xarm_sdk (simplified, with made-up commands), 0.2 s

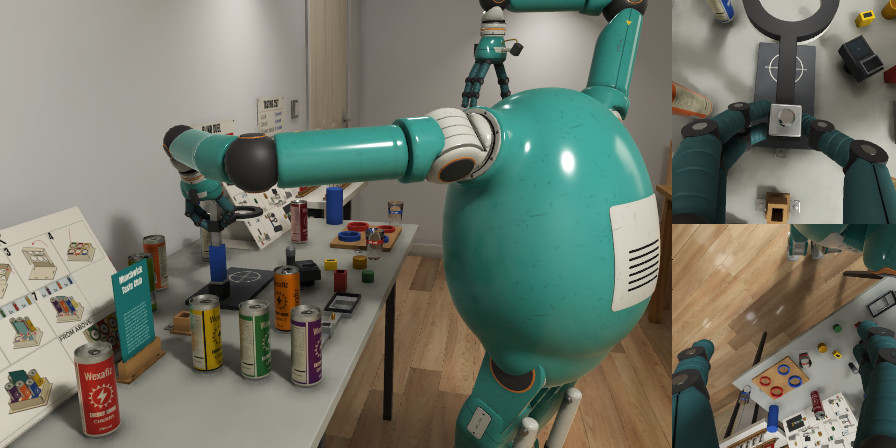R 243 -183 461, 0 0 -100, 0 100 0, 126, tips 0 -75 146, 12 74 147, -12 74 147. L 546 404 197, 34 -45 -83, -81 -59 -1, 21, tips 0 19 144, 12 -19 146, -12 -19 146. Base. Camera -602 1010 523, 74 -62 -25, -64 -77 0
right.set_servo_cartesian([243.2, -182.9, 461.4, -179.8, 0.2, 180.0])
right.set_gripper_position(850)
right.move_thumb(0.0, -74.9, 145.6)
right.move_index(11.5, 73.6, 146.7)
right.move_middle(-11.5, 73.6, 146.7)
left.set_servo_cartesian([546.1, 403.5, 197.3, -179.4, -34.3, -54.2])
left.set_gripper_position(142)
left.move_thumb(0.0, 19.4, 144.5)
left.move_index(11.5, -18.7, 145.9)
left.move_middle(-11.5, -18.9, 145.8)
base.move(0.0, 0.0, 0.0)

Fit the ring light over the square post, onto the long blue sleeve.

right.set_servo_cartesian([243.0, -183.0, 461.5, -179.8, 0.2, 180.0])
left.set_servo_cartesian([546.1, 403.5, 175.3, -179.3, -34.6, -54.2])
left.set_gripper_position(41)
left.move_thumb(0.0, -15.9, 125.3)
left.move_index(11.5, 14.0, 127.1)
left.move_middle(-11.5, 11.6, 131.1)
base.move(0.0, -0.1, 0.0)
